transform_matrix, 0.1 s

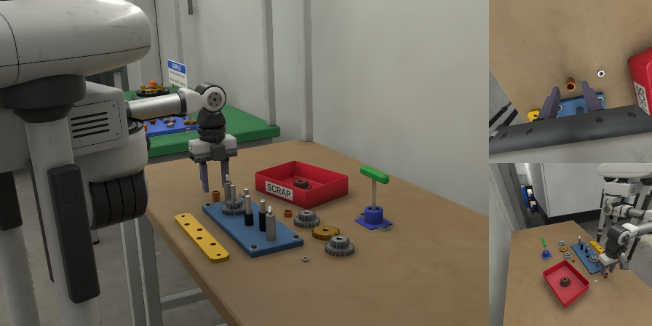R 651 305 865, 0 1 -100, 97 -25 0, 41. Base. Camera -105 -815 1340, 58 76 -30, 79 -62 -5
matrix: 0.252 0.968 0.000 0.651 0.968 -0.252 0.006 0.305 0.006 -0.002 -1.000 0.865; gripper: 0.041
base: 0.000 0.000 0.000

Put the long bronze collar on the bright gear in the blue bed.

matrix: 0.252 0.968 0.001 0.651 0.968 -0.252 0.006 0.305 0.006 -0.001 -1.000 0.849
